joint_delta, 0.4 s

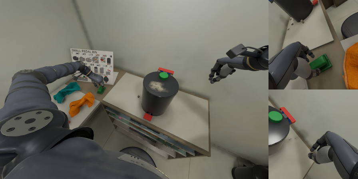R joints 92 51 -71 113 74 -83 45, 531 -171 350, -1 0 -100, 96 29 -1, 0, tips 15 38 125, 16 56 125, 7 44 74, -10 40 66, -22 39 59. L joints 61 71 -85 59 133 -71 -106, 459 510 46, 0 0 -100, -21 98 0, 24, tips 15 -20 125, 15 -74 125, 6 -44 75, -10 -40 66, -22 -39 59. Torso joints 769. Base. Camera 119 31 635, 58 26 -77, 41 -91 0

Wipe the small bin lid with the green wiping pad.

Rt500500500i500500500m500500499r500501500l500500499 L478486503481508511481501t500500500i500500500m500500500r500500499l501500499
